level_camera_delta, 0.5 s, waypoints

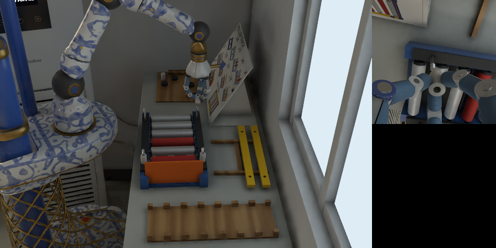R 49 908 1503, 0 100 -1, -30 -1 -95, 14, tips 0 -13 146, 15 9 146, -13 8 147. Base. Camera 1071, 0 57 82, 100 0 0

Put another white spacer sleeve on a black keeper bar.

R498510503501501501486t500504498i492497496m508498497 B500500500
